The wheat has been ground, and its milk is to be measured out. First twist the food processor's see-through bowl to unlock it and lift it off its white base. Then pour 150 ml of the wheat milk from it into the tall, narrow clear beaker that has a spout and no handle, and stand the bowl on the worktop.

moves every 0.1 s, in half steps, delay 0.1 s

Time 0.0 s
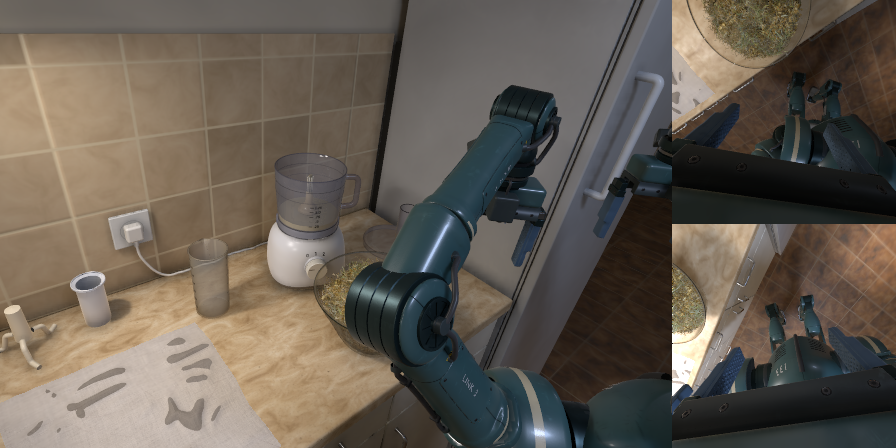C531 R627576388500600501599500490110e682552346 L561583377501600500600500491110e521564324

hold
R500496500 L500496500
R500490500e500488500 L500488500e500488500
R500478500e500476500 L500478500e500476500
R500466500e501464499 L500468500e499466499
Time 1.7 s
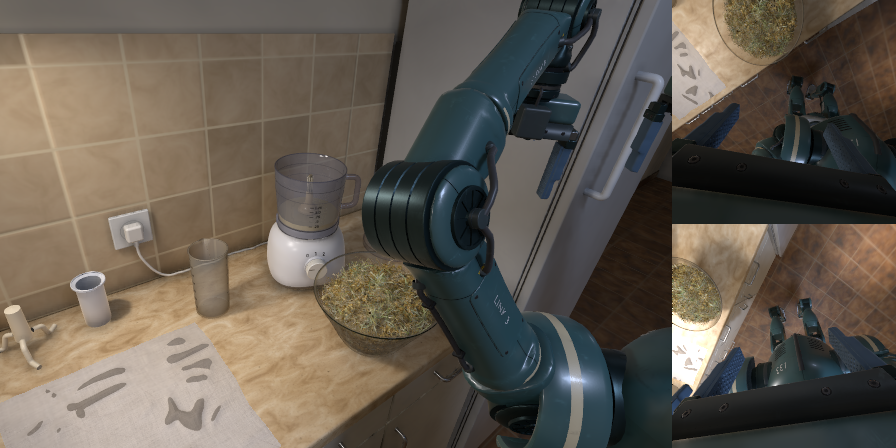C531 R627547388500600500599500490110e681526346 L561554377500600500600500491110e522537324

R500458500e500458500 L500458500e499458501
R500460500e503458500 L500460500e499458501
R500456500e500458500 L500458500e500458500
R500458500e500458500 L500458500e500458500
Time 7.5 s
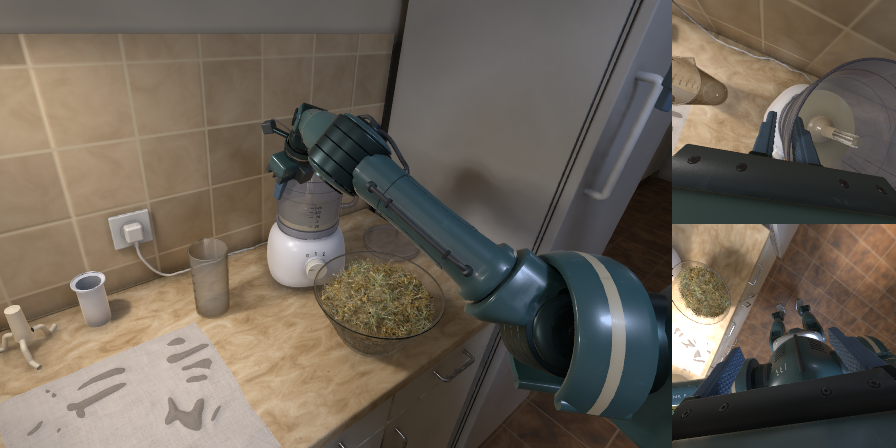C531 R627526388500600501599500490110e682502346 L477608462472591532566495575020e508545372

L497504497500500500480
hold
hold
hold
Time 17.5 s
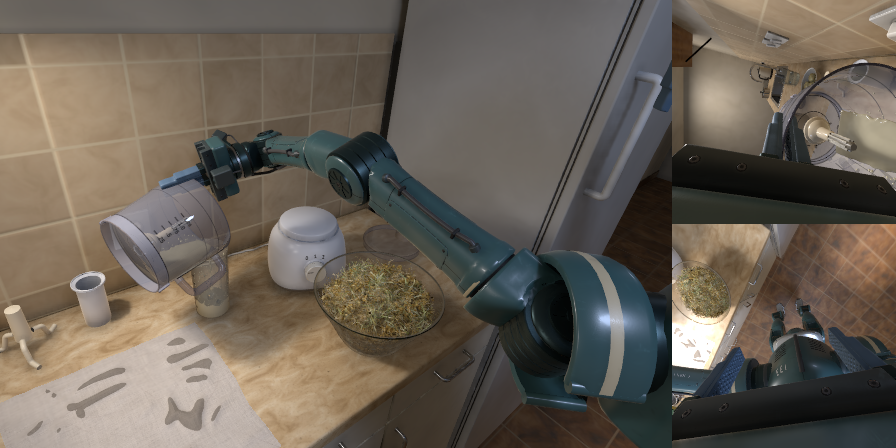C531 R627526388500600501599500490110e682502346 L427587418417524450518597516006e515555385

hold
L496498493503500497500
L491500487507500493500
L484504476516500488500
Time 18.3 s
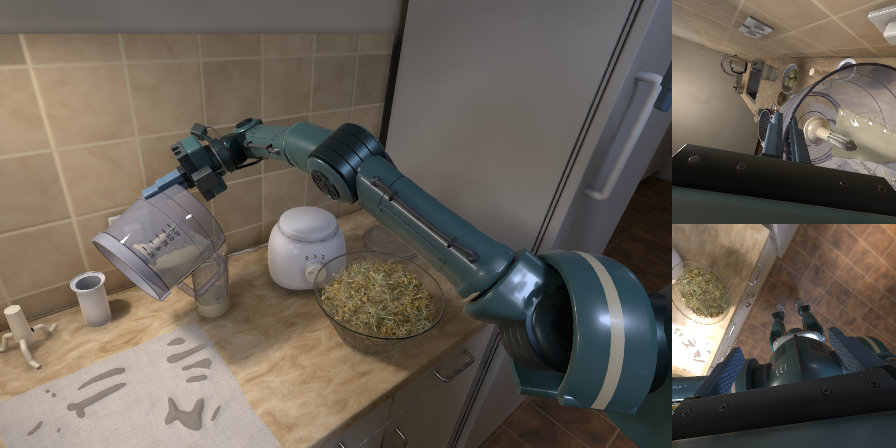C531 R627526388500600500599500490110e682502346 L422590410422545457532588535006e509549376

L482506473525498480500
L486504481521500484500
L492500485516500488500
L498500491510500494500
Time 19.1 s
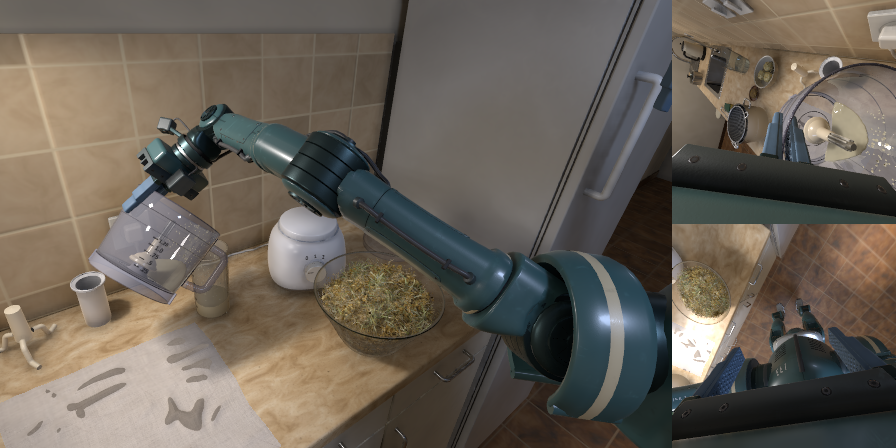C531 R627526388500600501599500490110e682502346 L417592404430564468544573553006e502548363

hold
hold
hold
hold
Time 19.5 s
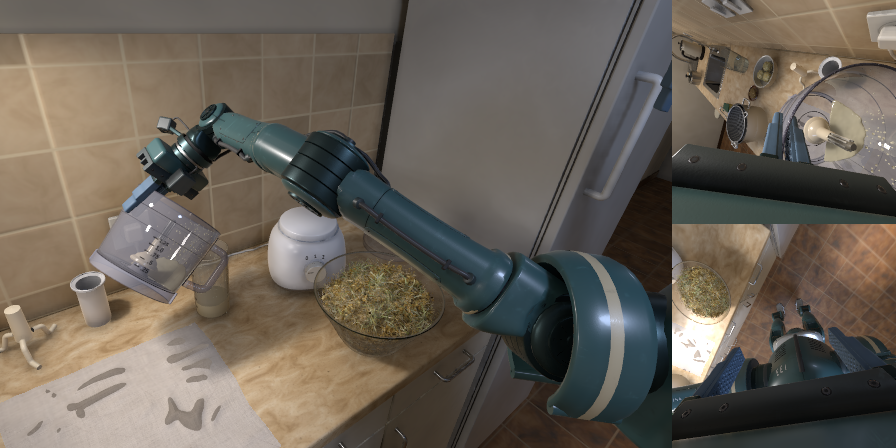C531 R627526388500600501599500490110e682502346 L418592404431565469544572553006e502548362

hold
hold
hold
hold
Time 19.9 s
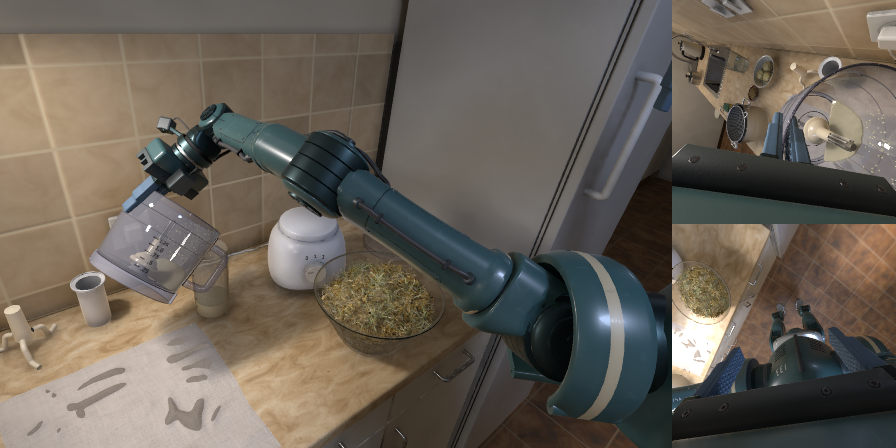C531 R627526388500600501599500490110e682502346 L418592404431565469544572553006e502548362

hold
hold
hold
hold
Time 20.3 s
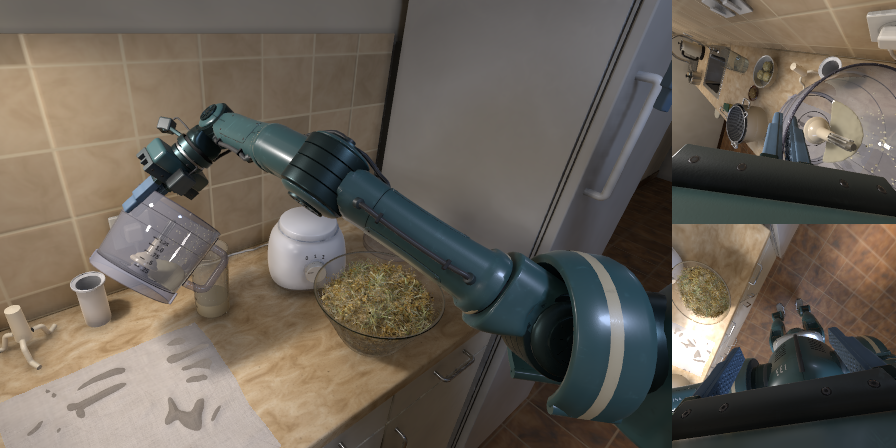C531 R627526388500600501599500490110e682502346 L418592404431565469544572553006e502548362

hold
hold
hold
hold
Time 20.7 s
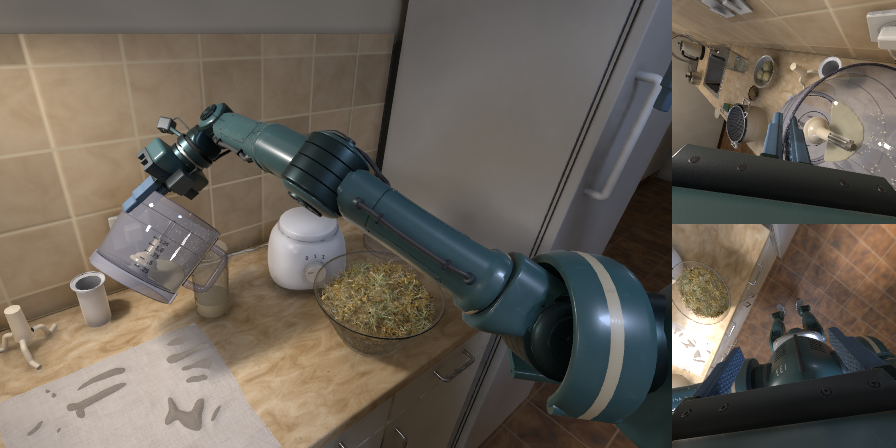C531 R627526388500600501599500490110e682502346 L418592404431565469544572553006e502548362

hold
hold
hold
hold
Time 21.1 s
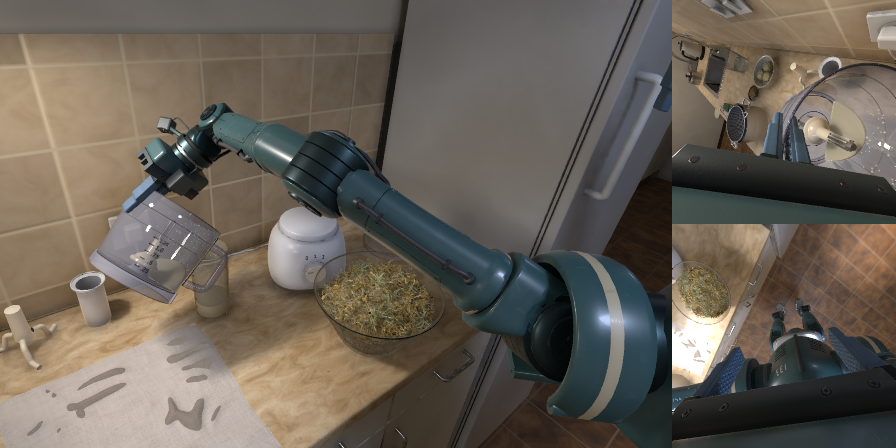C531 R627526388500600501599500490110e682502346 L418592404431565469544572553006e502548362

hold
hold
hold
hold
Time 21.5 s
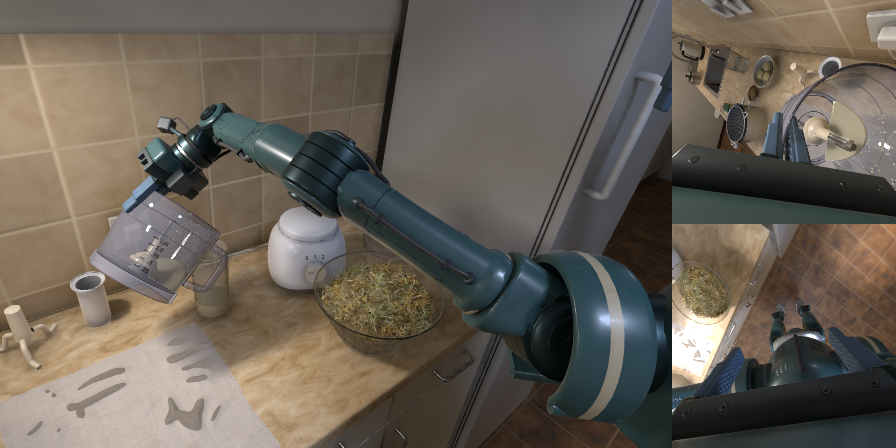C531 R627526388500600501599500490110e682502346 L418592404431565469544572553006e502548362

hold
hold
hold
hold
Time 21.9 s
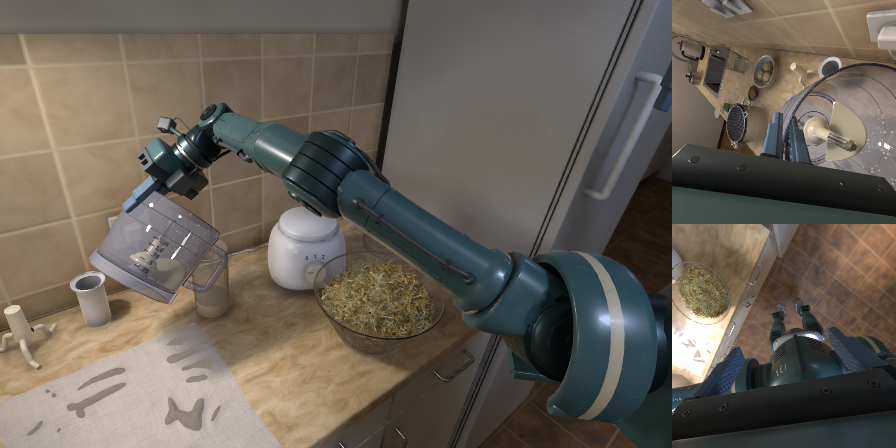C531 R627526388500600501599500490110e682502346 L418592404431565469544572553006e502548362

hold
hold
hold
hold
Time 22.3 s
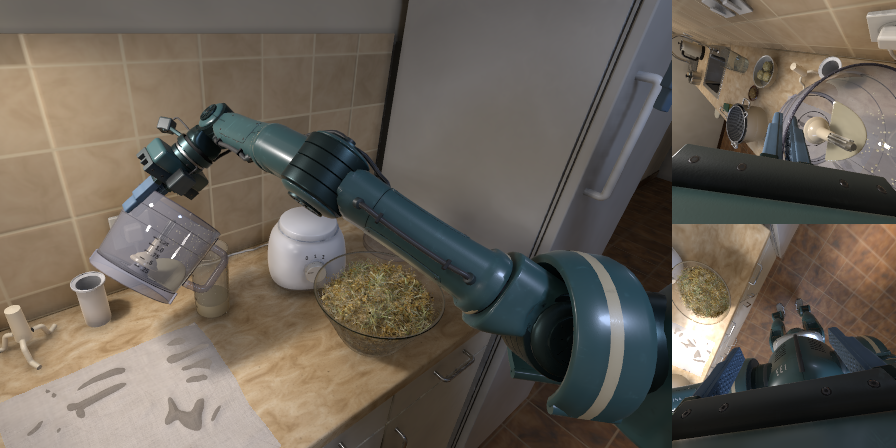C531 R627526388500600501599500490110e682502346 L418592404431565469544572553006e502548362

hold
hold
hold
hold
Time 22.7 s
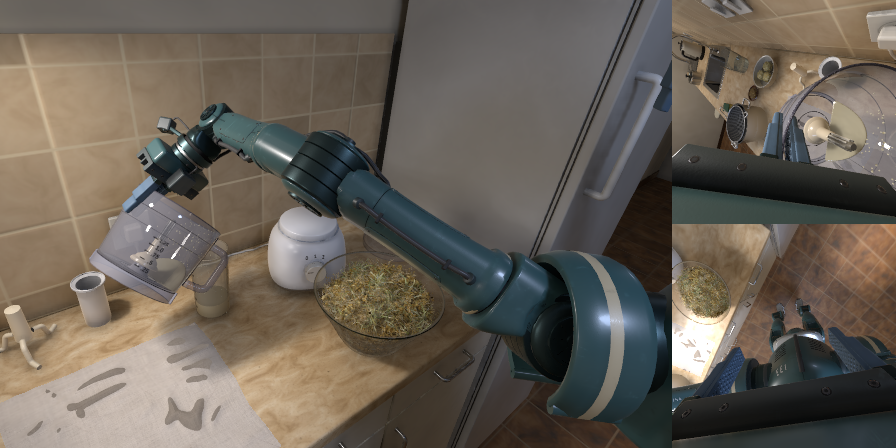C531 R627526388500600501599500490110e682502346 L418592404431565469544572553006e502548362

hold
hold
hold
hold
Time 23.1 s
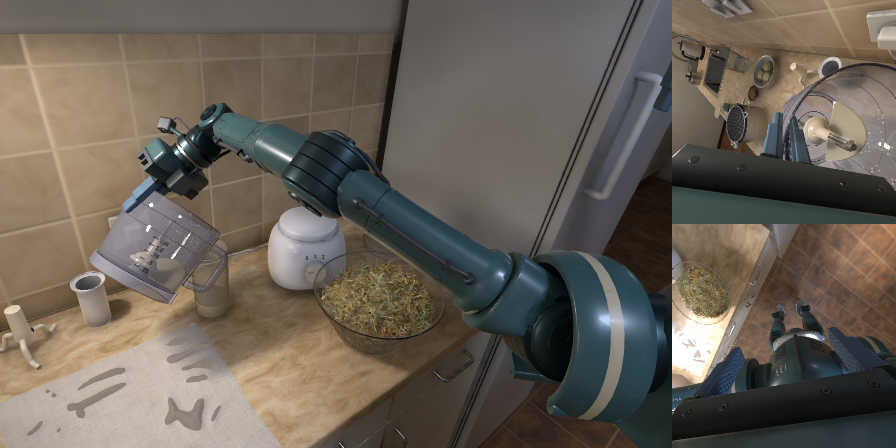C531 R627526388500600501599500490110e682502346 L418592404431565469544572553006e502548362

hold
hold
hold
hold
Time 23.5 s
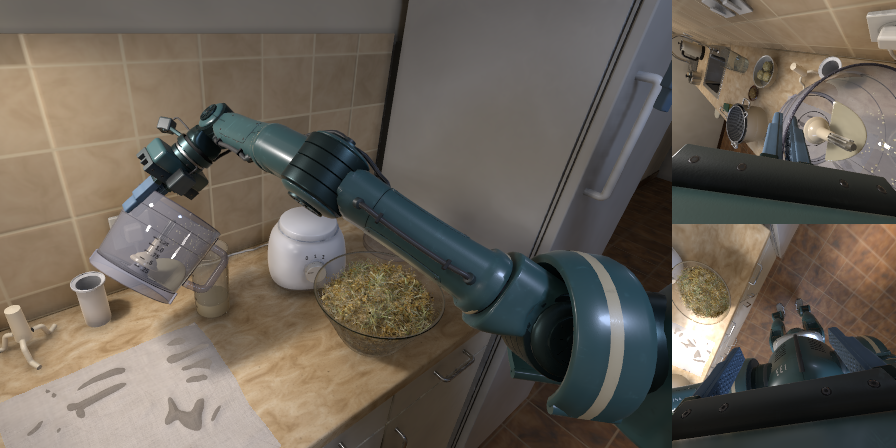C531 R627526388500600501599500490110e682502346 L418592404431565469544572553006e502548362

hold
hold
hold
hold
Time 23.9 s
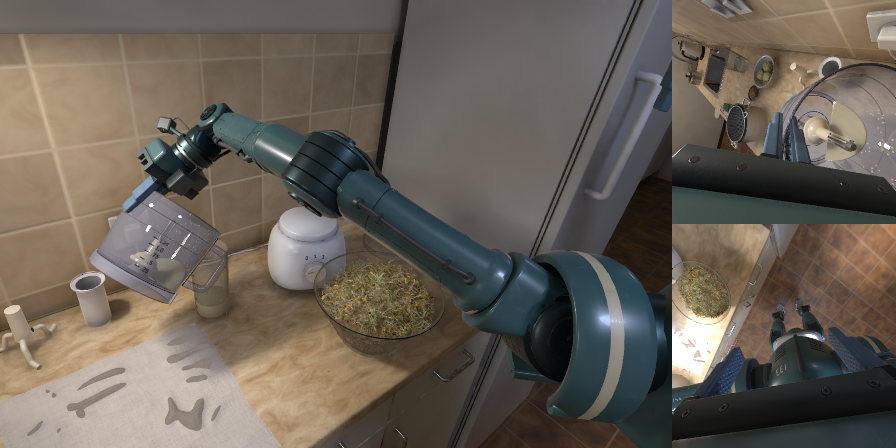C531 R627526388500600501599500490110e682502346 L418592404431565469544572553006e502548362

hold
hold
hold
hold
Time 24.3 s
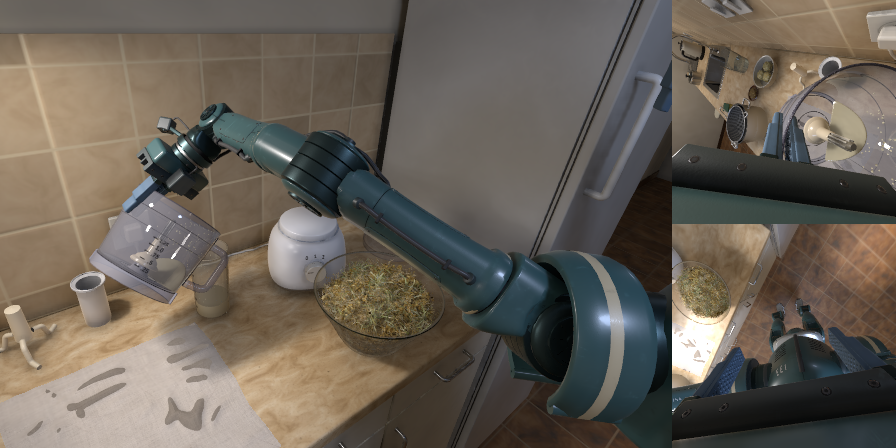C531 R627526388500600501599500490110e682502346 L418592404431565469544572553006e502548362

hold
hold
hold
hold
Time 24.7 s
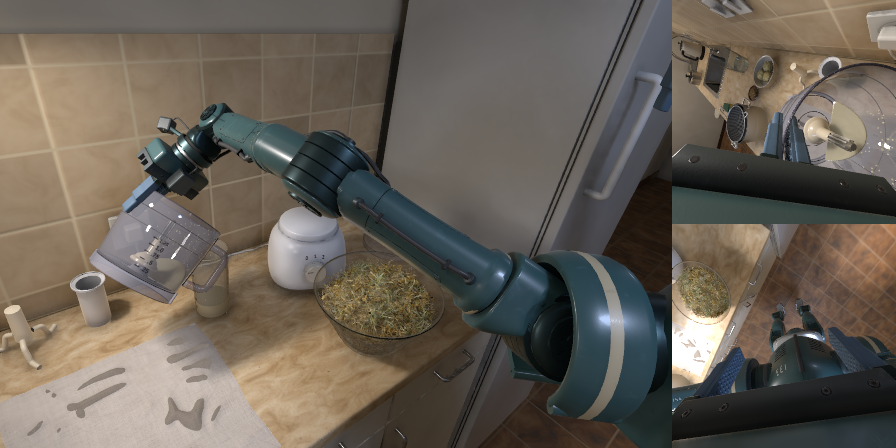C531 R627526388500600501599500490110e682502346 L418592404431565469544572553006e502548362

hold
hold
hold
hold
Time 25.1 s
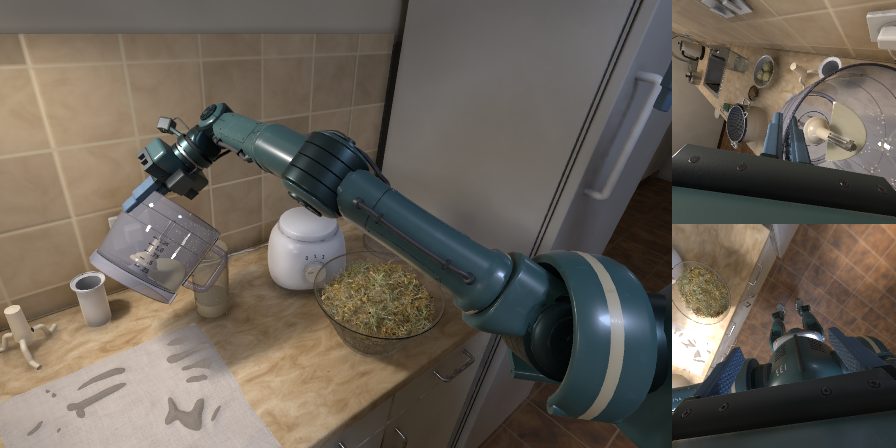C531 R627526388500600501599500490110e682502346 L418592404431565469544572553006e502548362

hold
hold
hold
hold
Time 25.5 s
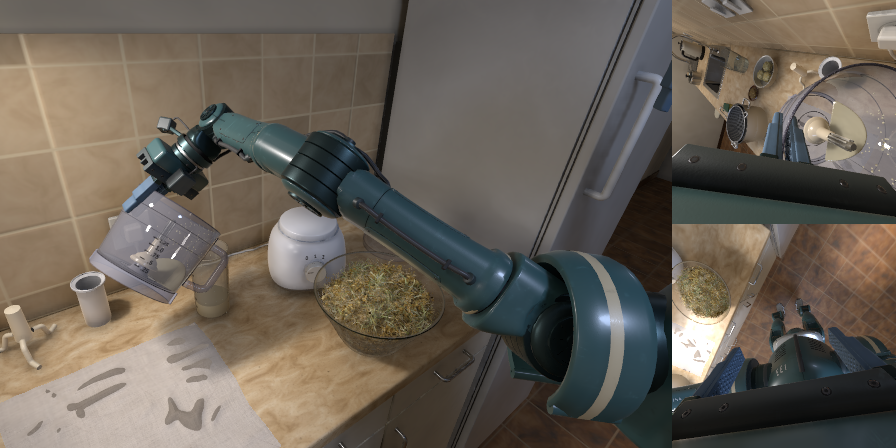C531 R627526388500600501599500490110e682502346 L418592404431565469544572553006e502548362

hold
hold
hold
hold
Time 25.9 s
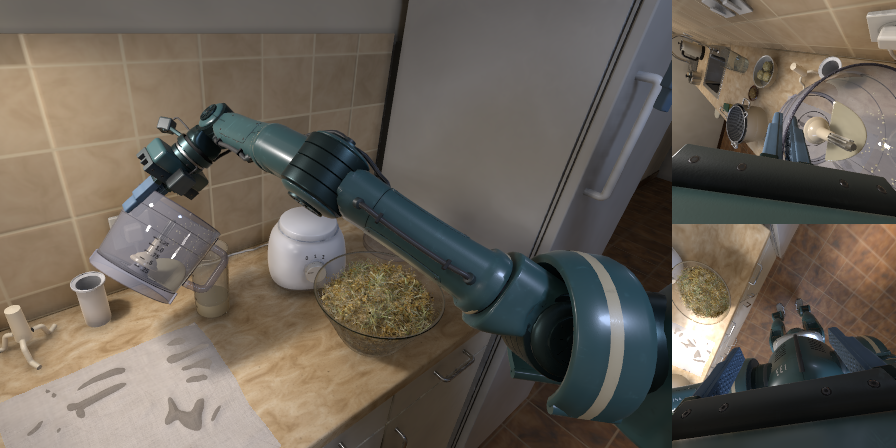C531 R627526388500600501599500490110e682502346 L418592404431565469544572553006e502548362

hold
hold
hold
hold
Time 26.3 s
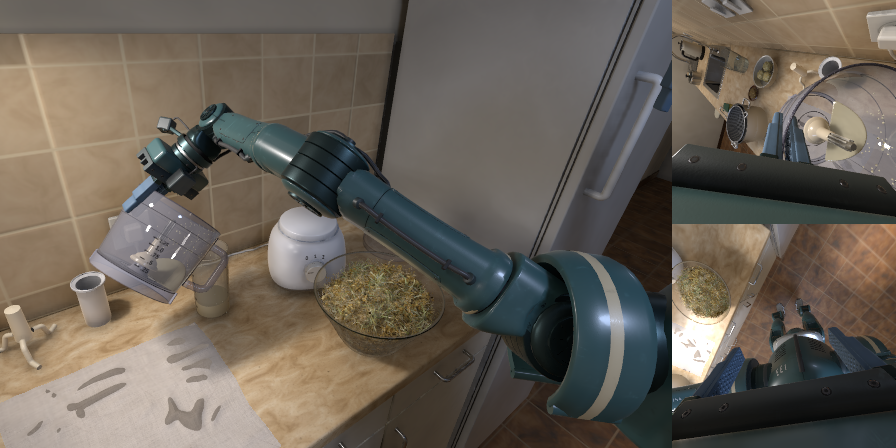C531 R627526388500600501599500490110e682502346 L418592404431565469544572553006e502548362

hold
hold
hold
hold
